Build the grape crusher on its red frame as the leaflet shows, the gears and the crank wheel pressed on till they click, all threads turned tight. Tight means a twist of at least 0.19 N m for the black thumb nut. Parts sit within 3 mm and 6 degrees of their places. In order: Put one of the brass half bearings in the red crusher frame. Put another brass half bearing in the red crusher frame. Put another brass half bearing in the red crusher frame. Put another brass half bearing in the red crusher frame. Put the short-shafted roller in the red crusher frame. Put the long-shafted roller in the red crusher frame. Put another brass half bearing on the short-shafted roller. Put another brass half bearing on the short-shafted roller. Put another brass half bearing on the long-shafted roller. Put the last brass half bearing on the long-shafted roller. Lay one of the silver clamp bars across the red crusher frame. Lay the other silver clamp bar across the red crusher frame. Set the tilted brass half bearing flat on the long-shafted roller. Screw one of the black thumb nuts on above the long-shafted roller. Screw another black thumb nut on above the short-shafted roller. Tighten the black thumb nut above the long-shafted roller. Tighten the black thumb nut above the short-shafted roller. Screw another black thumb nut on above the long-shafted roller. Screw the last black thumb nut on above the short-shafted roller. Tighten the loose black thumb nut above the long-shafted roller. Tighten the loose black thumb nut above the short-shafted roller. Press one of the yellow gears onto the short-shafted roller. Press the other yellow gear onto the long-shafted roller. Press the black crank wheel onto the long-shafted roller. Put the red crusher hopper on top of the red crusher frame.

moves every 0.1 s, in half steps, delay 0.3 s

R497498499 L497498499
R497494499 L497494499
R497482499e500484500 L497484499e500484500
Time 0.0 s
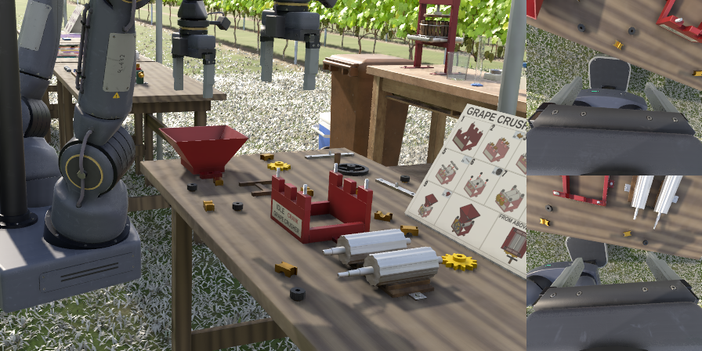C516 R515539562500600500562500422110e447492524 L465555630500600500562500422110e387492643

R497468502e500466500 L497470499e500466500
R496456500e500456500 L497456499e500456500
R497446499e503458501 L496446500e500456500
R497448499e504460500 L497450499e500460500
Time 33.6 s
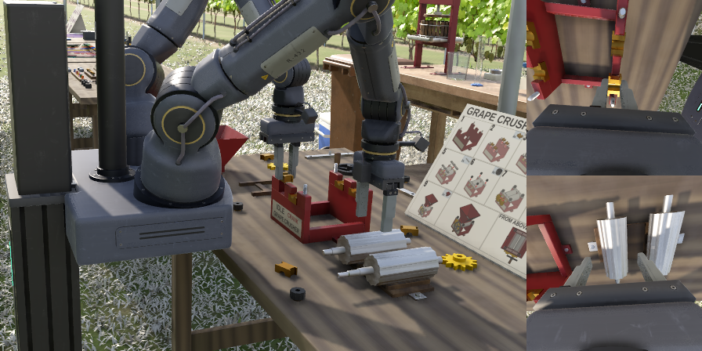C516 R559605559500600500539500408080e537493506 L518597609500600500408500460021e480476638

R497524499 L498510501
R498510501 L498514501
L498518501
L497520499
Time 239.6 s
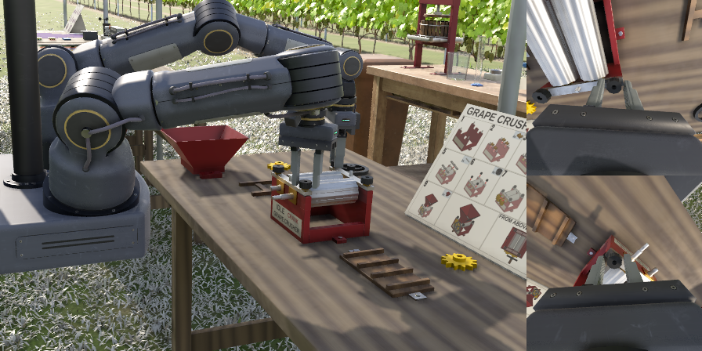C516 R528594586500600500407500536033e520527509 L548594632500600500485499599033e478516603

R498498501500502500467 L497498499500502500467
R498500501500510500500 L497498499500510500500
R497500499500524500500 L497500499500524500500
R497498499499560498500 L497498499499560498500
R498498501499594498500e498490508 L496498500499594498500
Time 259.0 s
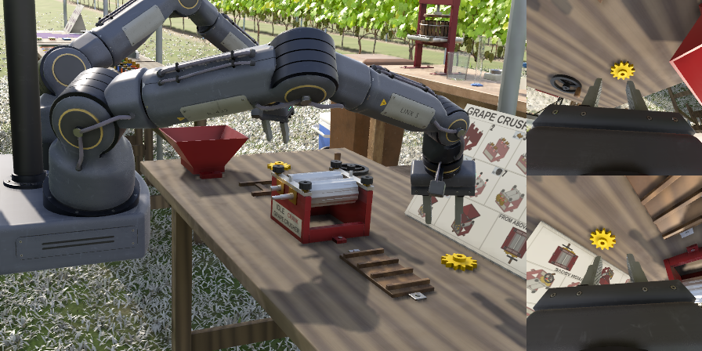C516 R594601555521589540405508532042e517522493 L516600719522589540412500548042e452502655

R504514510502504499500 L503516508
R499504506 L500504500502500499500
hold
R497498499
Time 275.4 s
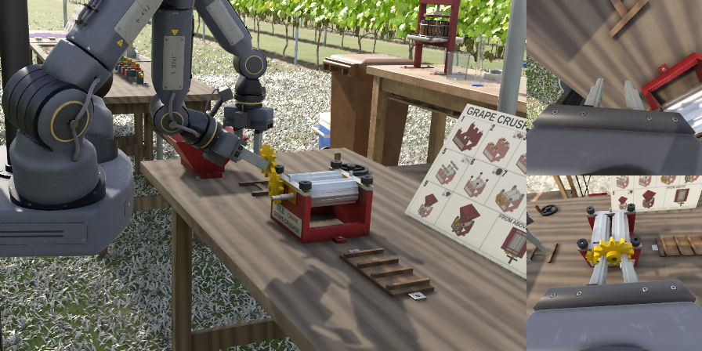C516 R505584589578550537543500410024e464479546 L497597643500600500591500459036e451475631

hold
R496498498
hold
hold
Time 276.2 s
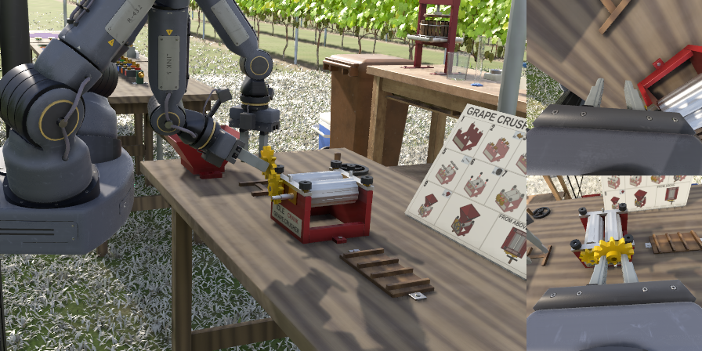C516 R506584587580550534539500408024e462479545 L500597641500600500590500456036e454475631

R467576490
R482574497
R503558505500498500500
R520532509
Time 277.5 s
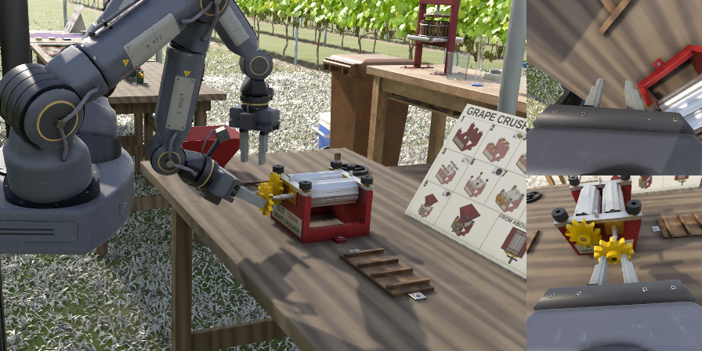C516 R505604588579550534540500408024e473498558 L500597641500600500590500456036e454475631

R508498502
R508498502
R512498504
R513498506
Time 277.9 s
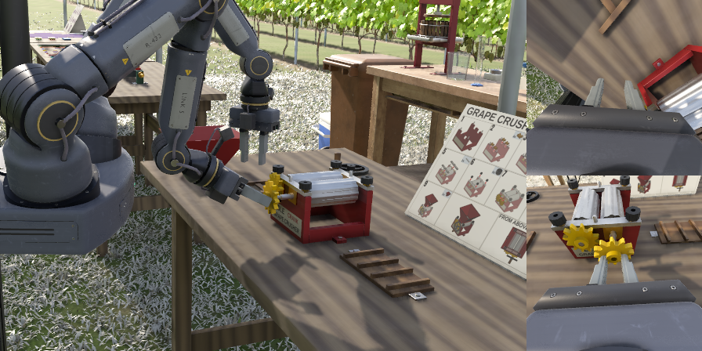C516 R508603588580549533540497408024e473498558 L500597641500600500590500456036e454475631

R512498504
R509500504
R507498503
R504498502
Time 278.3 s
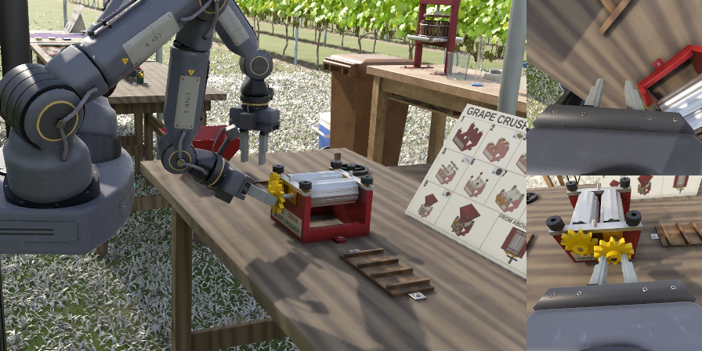C516 R511603589580549533540497408024e473497558 L500597641500600500590500456036e454475631

R507498503
R508498502
hold
R500498500
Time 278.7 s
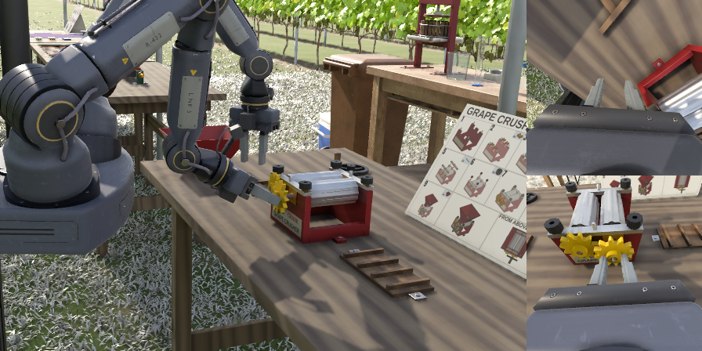C516 R513603590580550533540497408023e473497557 L500597641500600500590500456036e454475631

hold
hold
R509498504
R520498509
R525498510
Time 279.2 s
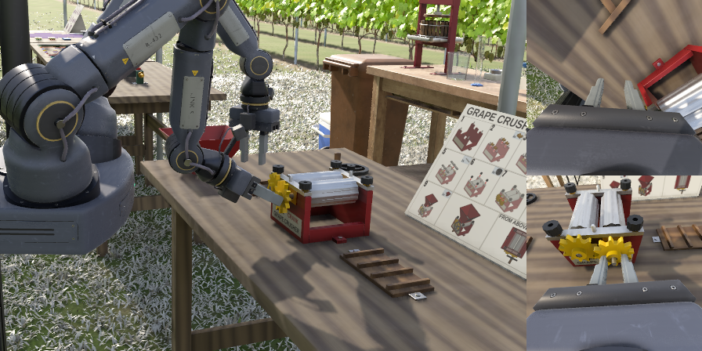C516 R514603590580549533540497408023e474498557 L500597641500600500590500456036e454475631

R530498514
R540498517
R549498521
R549498521
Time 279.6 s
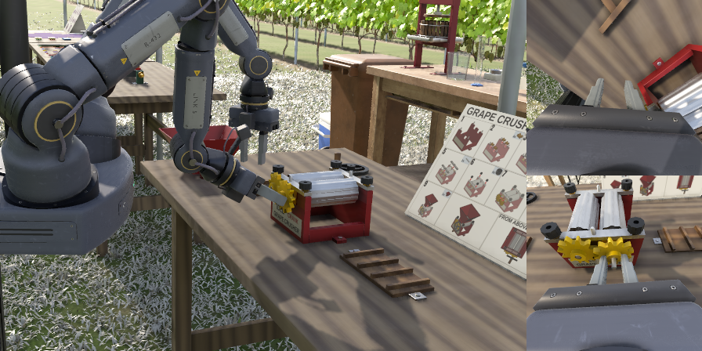C516 R516603591579550534541497409023e474497556 L500597641501600500590499456036e454475631

R546498520
R539498516
R527496513
R518496510
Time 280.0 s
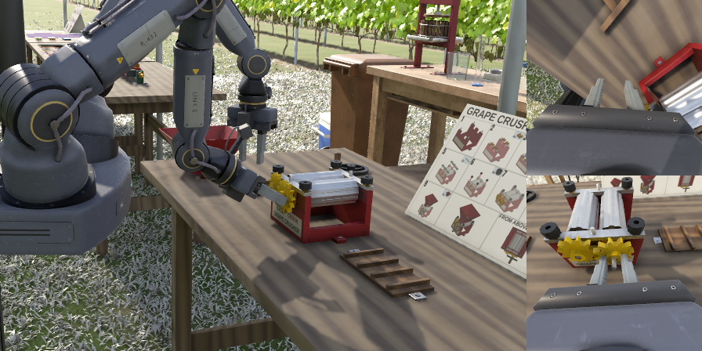C516 R516603591579552534541497409023e474497555 L499596640501600500590499456036e454475631

R510496505
R508496505
R504496502
hold
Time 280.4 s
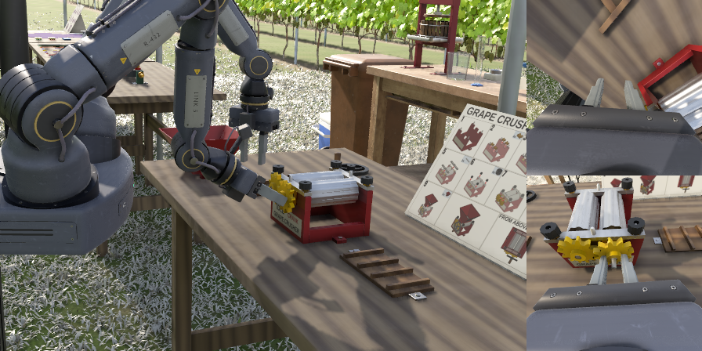C516 R516603591579551534541497409023e474497556 L500597641501600500590500456036e454475631

hold
R481496493
R461496484
R446498478
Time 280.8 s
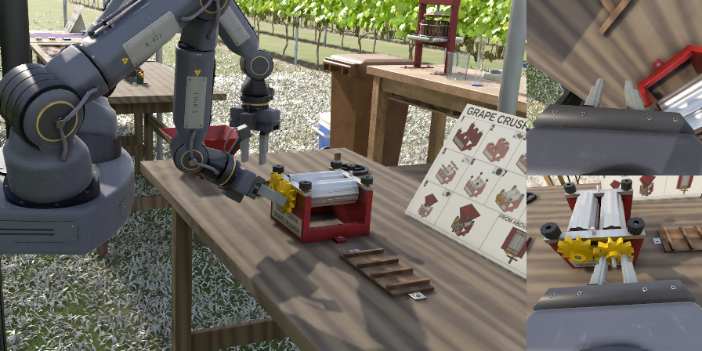C516 R516603591580550533541496409023e474497556 L500597641500600500590500456036e454475631

R447498477
R465498482
R486500492
R496500498
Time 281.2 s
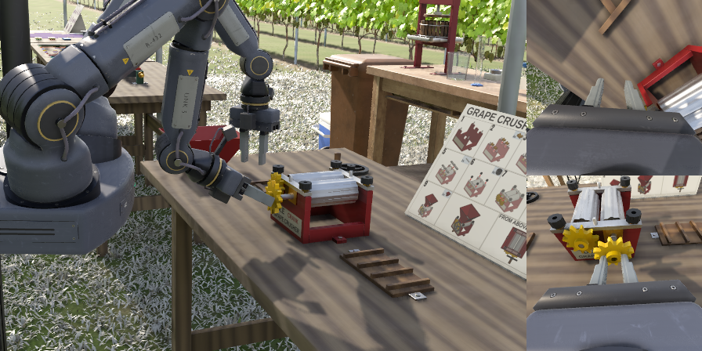C516 R508603588580549533540497408023e473497558 L500597641500600500590500456036e454475631

hold
hold
hold
R503498501509500504500
R508498505518502505500
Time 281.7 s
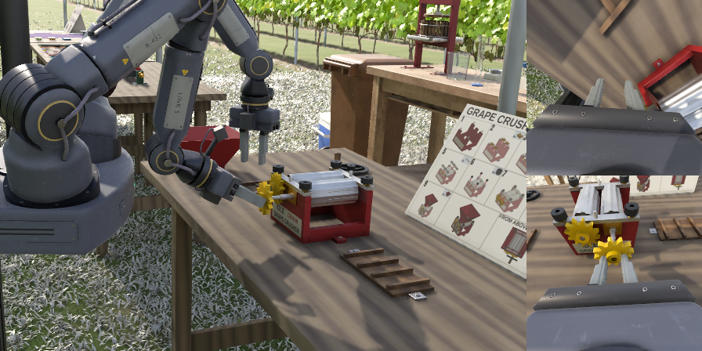C516 R505603587580549533540497408023e473498559 L500597641500600500590500456036e454475631

R509498504514502503500
R507500503506500501500
R506500501
R506498501
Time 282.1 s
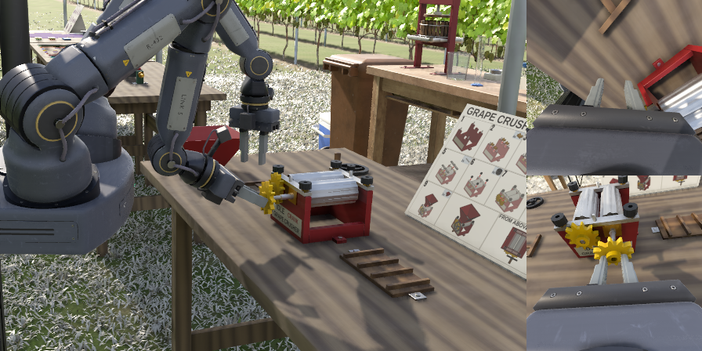C516 R506603587580549536539505408023e474498557 L500597641500600500590500456036e454475631

R508498502
R509498504
R510498505
R512498504
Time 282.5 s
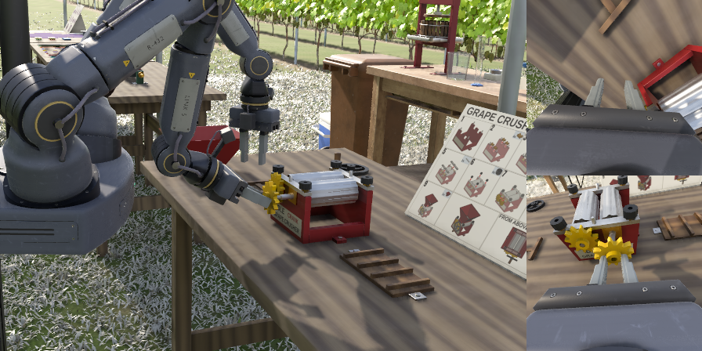C516 R508603588579549537539506408023e475499555 L500597641500600500590500456036e454475631

R512498504
R509498504
R507500503
R506500501
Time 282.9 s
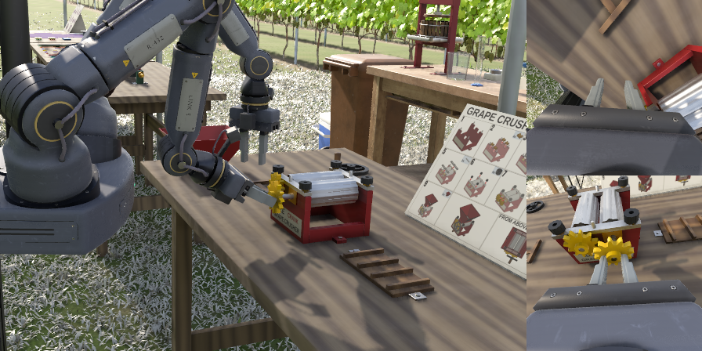C516 R511603589579549537539506408023e476498555 L500597641500600500590500456036e454475631

R507498503
R508498502
R506498501
hold
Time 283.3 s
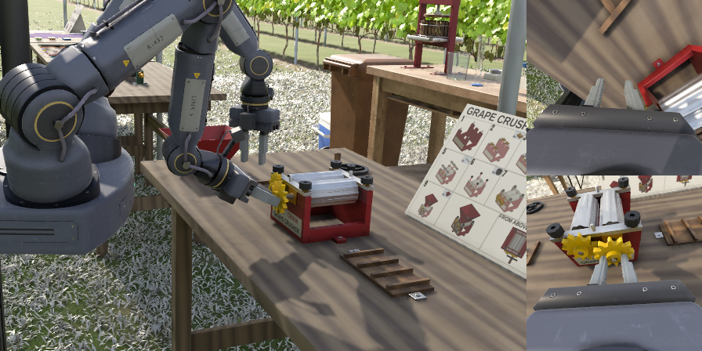C516 R513603590579549537539506408023e476498554 L500597641500600500590500456036e454475631

hold
hold
R508498502
R519498507
R525498510
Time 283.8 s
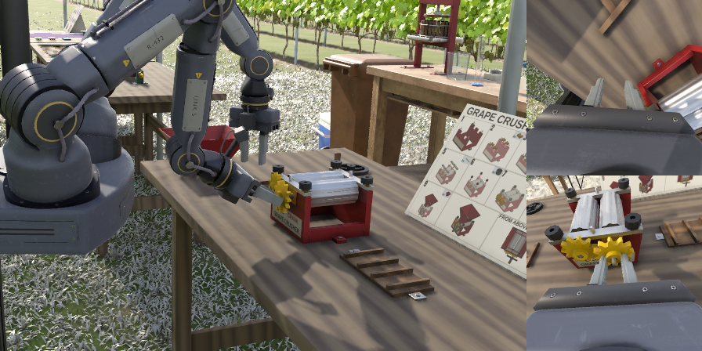C516 R514603591579549537539506408023e476498554 L500597641500600500590500456036e454475631

R526498512
R535500513
R548500519
R551500520
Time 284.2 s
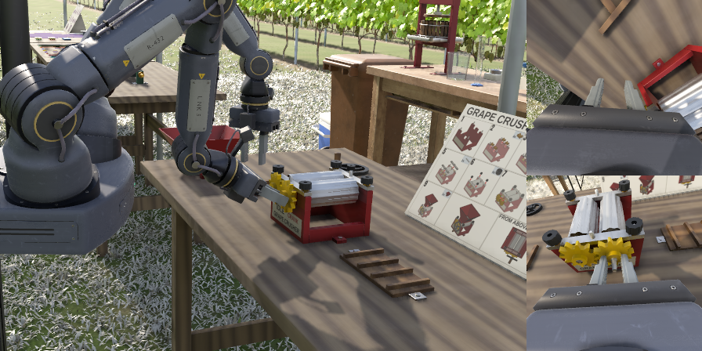C516 R517603592579549537539506408023e476498554 L500597641500600500590500456036e454475631

R547500518
R531498511
R515498505
R504496500
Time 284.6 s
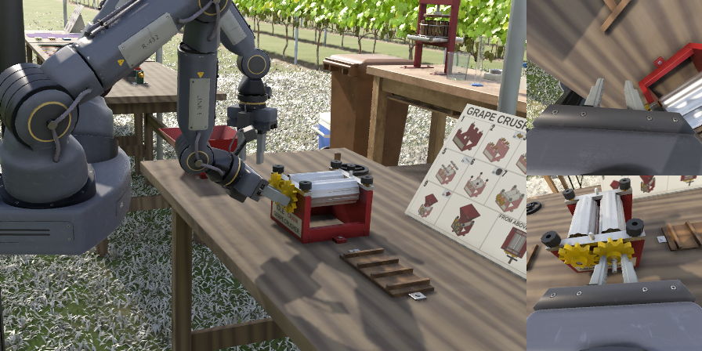C516 R517603592578551537539506408023e476498553 L499596640501600500590499455036e454475631

R498496497
R495496496
R492496495
hold
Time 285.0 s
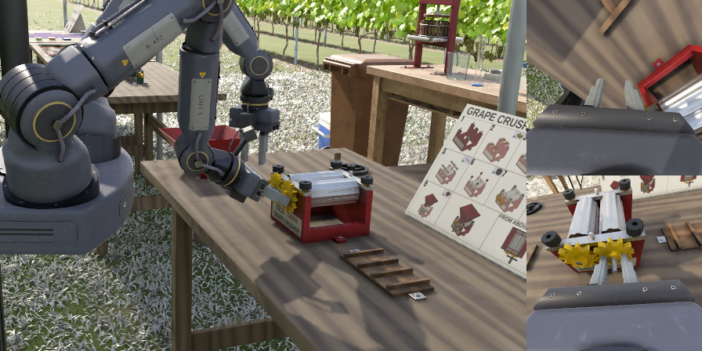C516 R517603592578550537539506408023e476498553 L500597641500600500590500456036e454475631

R493496497
hold
hold
R495496496502500499514 L499498498500500500496
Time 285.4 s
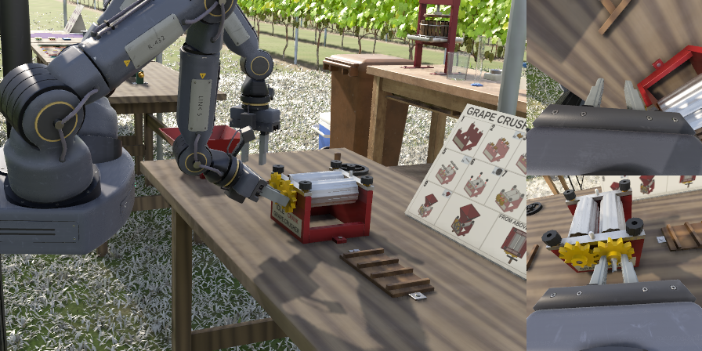C516 R517603592579549537539506408023e476498554 L500597641500600500590500456036e454475631

hold
hold
L496498498
hold
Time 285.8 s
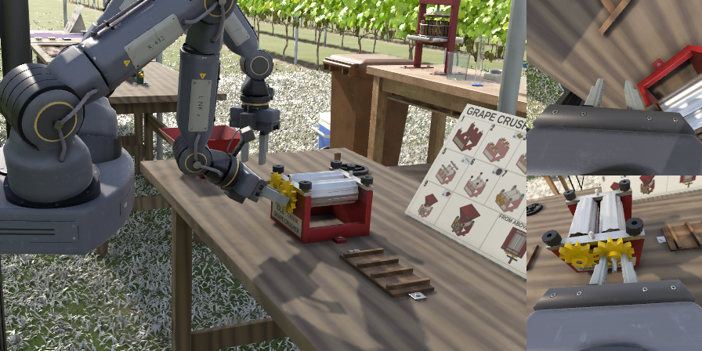C516 R517603592579549537540506408023e476498553 L500597641500600500590500456036e454475631

hold
R491496496 L499496503500504500500
R477488491 L498490511500510500500
R461476480 L495480522500520500500
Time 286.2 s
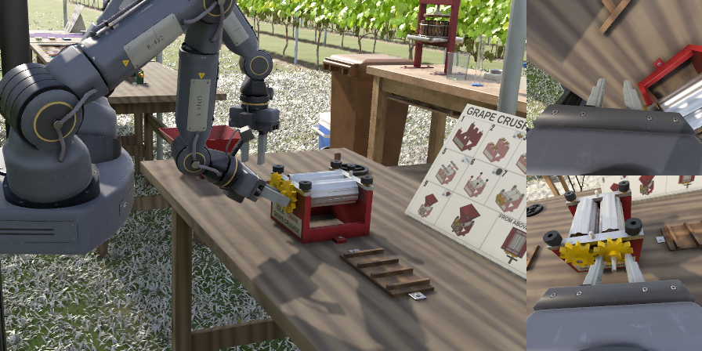C516 R516603591579548537539506408037e476498553 L500597641500600500590500456032e454475631

R447462465497498499500 L495468537500532500500
R460456440487490501500 L492458550500542500500
R495456411473476503500 L491448565502552499500
R530466395462464503500 L493448564502554499500
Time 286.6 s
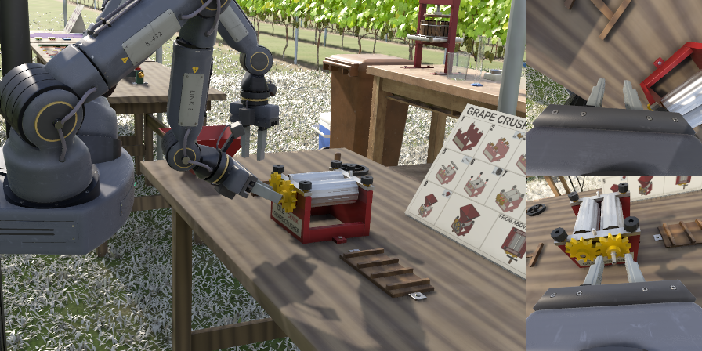C516 R511600589579549537540506408037e475496553 L500594645500600500584500446032e452474633

R550476397454458503500 L494454554501548502500
R567484408448452500500 L494464542501538502500
R580494425445450499500 L495476529500526500500
R591500435441450500500 L496486517500514500500
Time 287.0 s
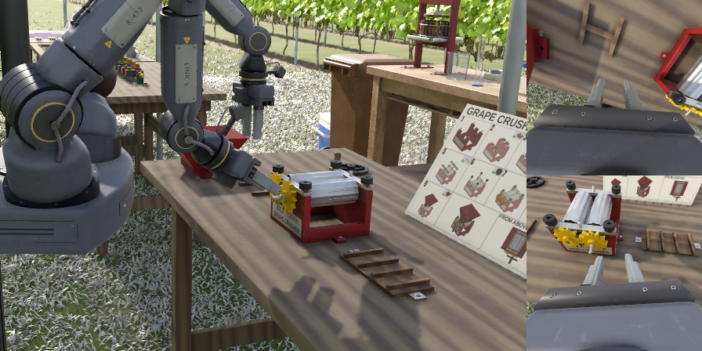C516 R512591570570559541558487419037e469482535 L498583658500600500558500418032e444471642

R593502445438450499500
R598502445436452500500
R599504439433454503500 L499498498500500500500
R597504429431456506500
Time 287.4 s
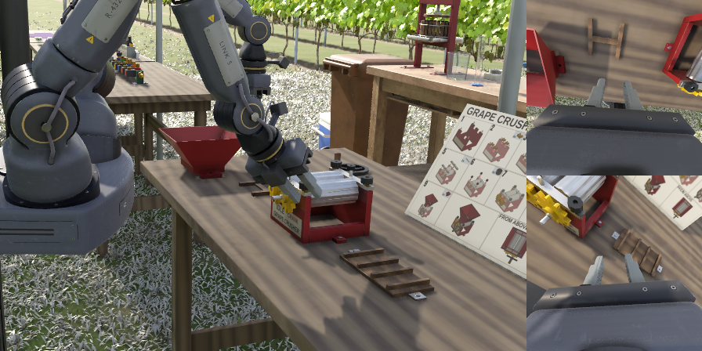C516 R530590554555575536582460458037e465476517 L498579664500600500543500410032e440471646

R590502421431460511500e552554496
R584502413430464514500e553554523
R577506406429470519500
R565510401433476521500
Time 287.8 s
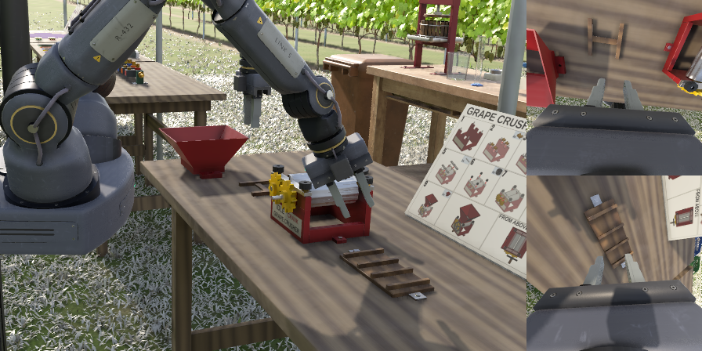C516 R552591540543590510589456511037e474486504 L498579664500600500543500410032e440471646

R549510414445482518500
R536508430458488515500
R523506450470492512500
R511502472483496506500
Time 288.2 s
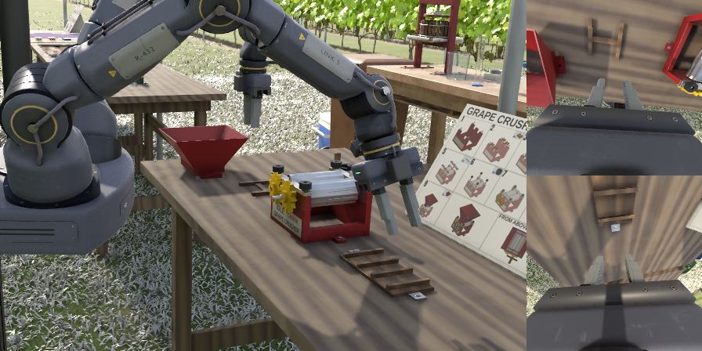C516 R568593519531591473587484546037e485498510 L498579664500600500543500410032e440471645

hold
R499498498
R498498501500500500500
hold
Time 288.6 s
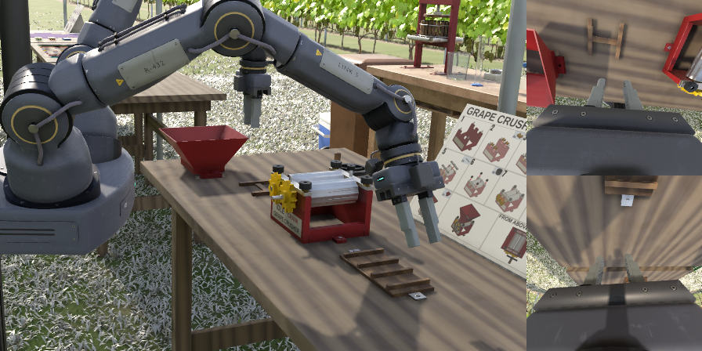C516 R573594510526587457585500552037e490507514 L498579664500600500543500410032e440471645

hold
R497500499
hold
hold
R497500499
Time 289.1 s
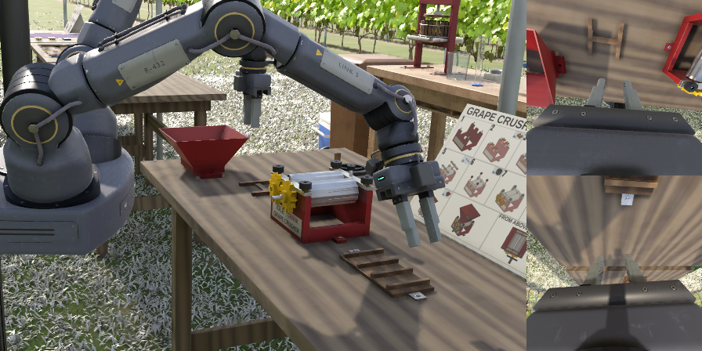C516 R573594510525587457585500552037e490507515 L498579664500600500543500410032e440471645

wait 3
B501500502
B503502509
B506504518
B509506528
B512509537
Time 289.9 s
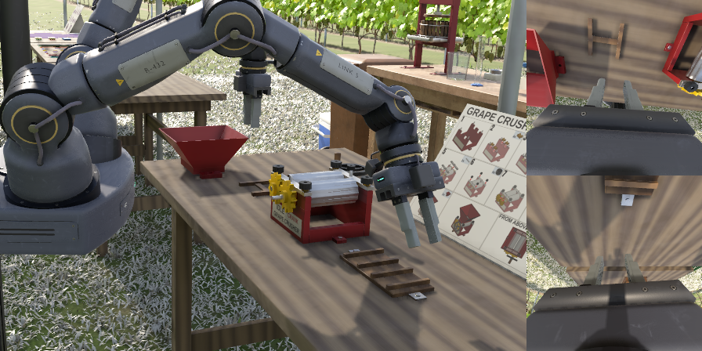C516 R573595510526587457585500552037e491507515 L498579664500600500543500410032e440471646

B515511546
L497500502 B517512553
B519514561
B521515566
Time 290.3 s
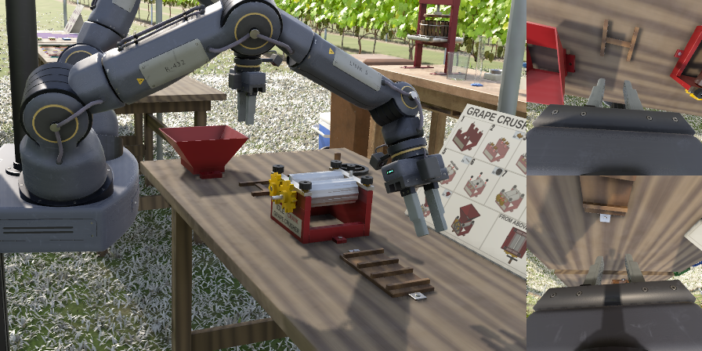C516 R580595528529587460581500559037e498508526 L493579675500600500551500414032e437471652

B522517571
B524518576
B524518577
B526519582
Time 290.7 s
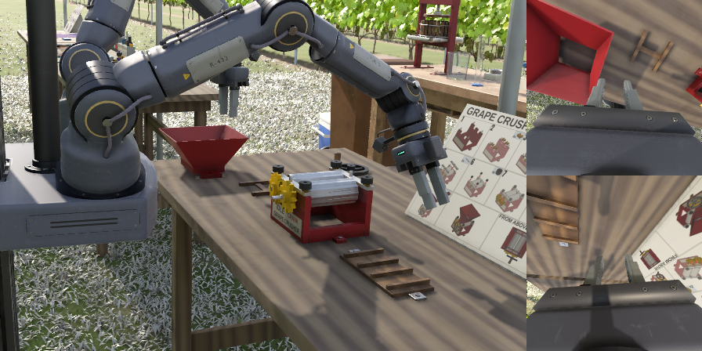C516 R592595569536587466569500572037e512507552 L480579698500600500565500424032e428471665

B525519580
B524519578
B524519578
B523517573
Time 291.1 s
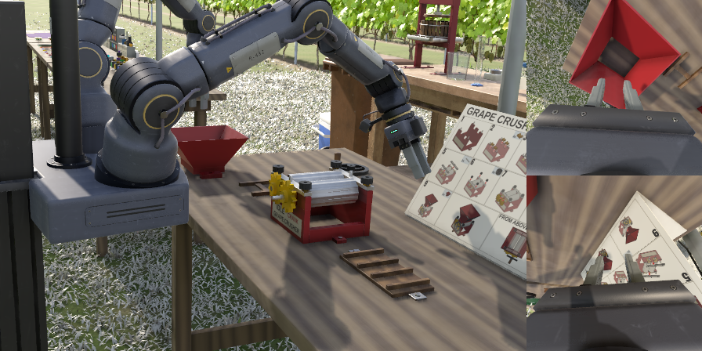C516 R596595625543587475550500587037e522507589 L456579723500600500582500442032e414471679

B522516568
B520515563
B518513557
B515511550
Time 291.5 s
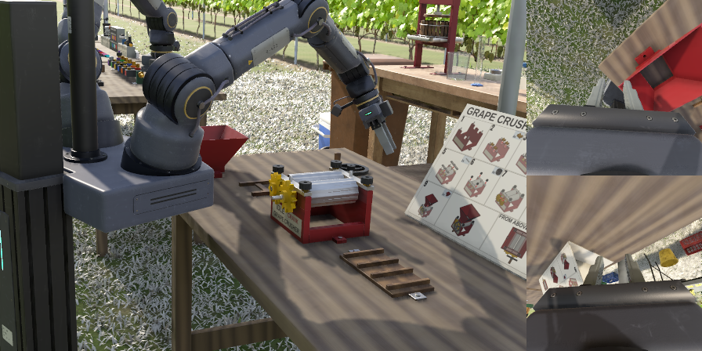C516 R587595679548587485528501596037e523507627 L428579742500600500593500463032e397471689

B513509541
B510507531
B507505522
B504503511
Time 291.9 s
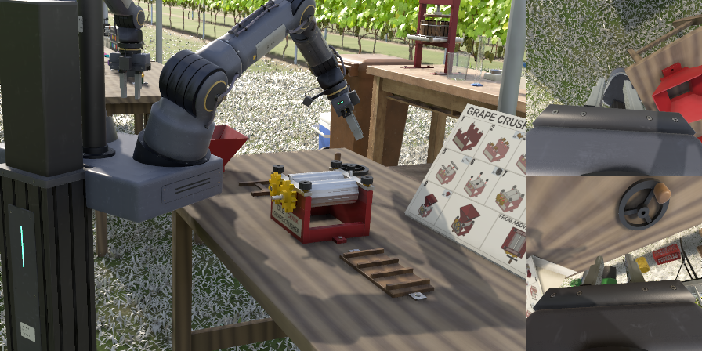C516 R572595717549587494511501599037e518507655 L404579752500600500598500479032e383471694

hold
hold
hold
hold
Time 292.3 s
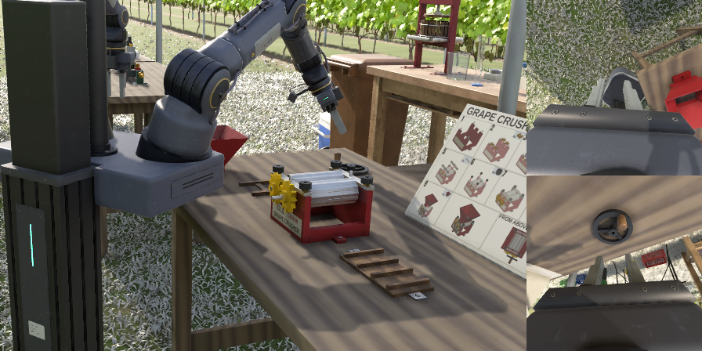C516 R564594732550587498504501600037e514507666 L394579754500600500599500486032e377471696

hold
R501506497500508500500
R502514496500518500500
R510526494500532500500
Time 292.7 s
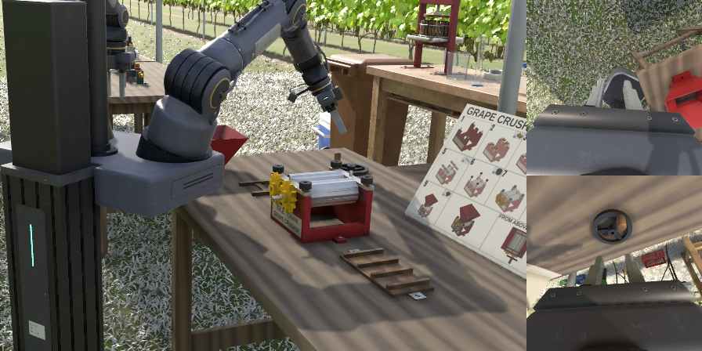C516 R564595732550587498504500600037e514507666 L394579754500600500599500486032e377471696

R517534489502538499500
R516534488502530499500
R514526489500516500500
R508514495
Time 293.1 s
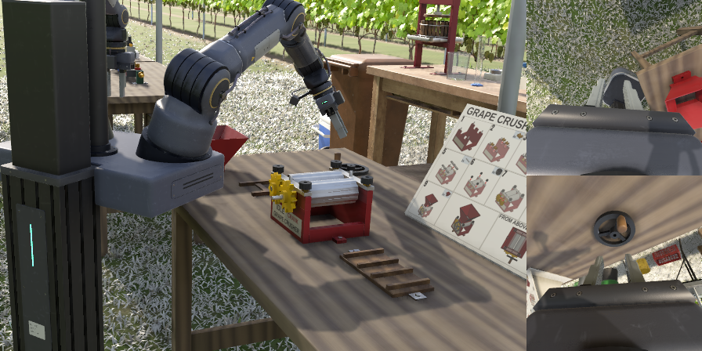C516 R565599731548587489521500598037e514513669 L394579754500600500599500486032e377471696

hold
R499498498
hold
hold
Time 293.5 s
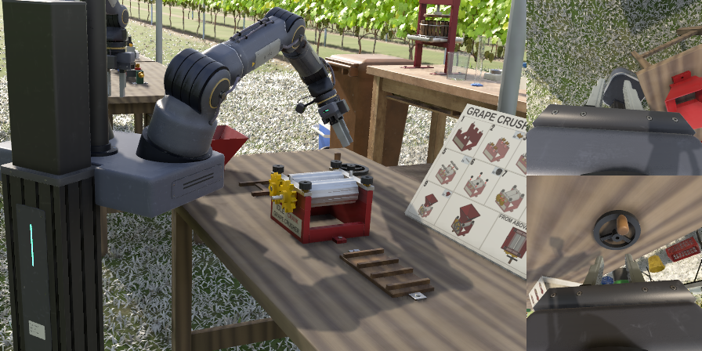C516 R568604730547587484532500595037e515520672 L394579754500600500599500486032e377471696

hold
hold
R499496498
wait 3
R498508501502498499500
R496522505502496499500
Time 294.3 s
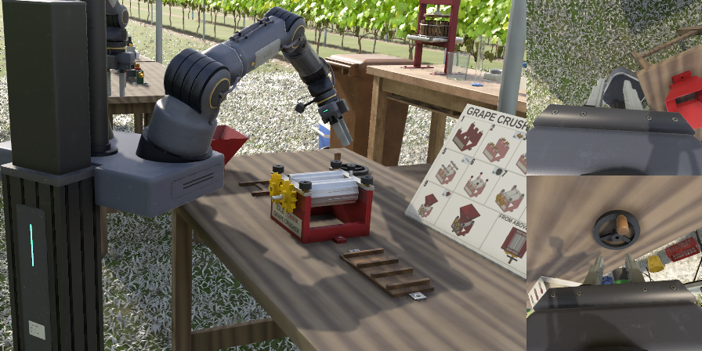C516 R568604730547587484531500595037e515520672 L394579754500600500599500486032e377471696

R502538506500496500500
R509548506500494500500
R518554498
R523550492
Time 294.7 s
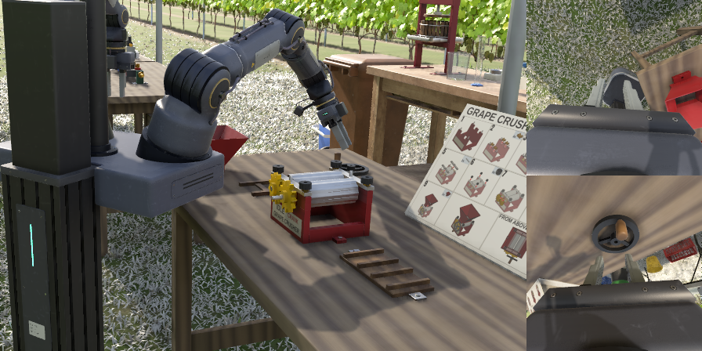C516 R567607731548587486530500595037e514521672 L394579754500600500599500486032e377471696

R521538492
R515524493
R507510496
hold
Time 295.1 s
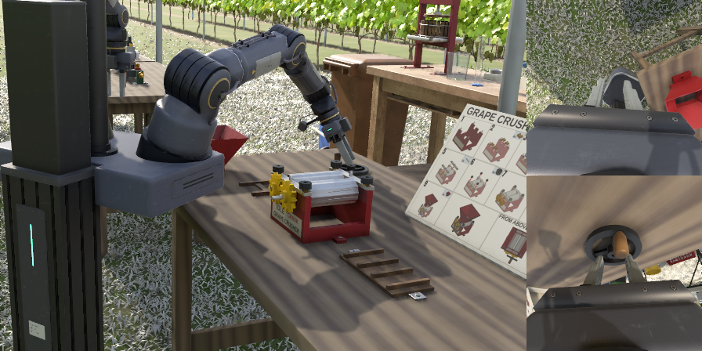C516 R572618731548587486528500596037e516531674 L394579754500600500599500486032e377471696

hold
hold
R499498498500500500463
hold
hold
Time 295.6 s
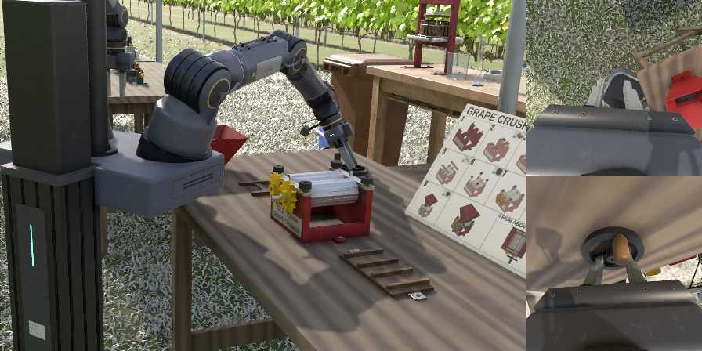C516 R573621730548587487528500596037e517534674 L394579754500600500599500486032e377471696

hold
hold
hold
R500490496
R500476496
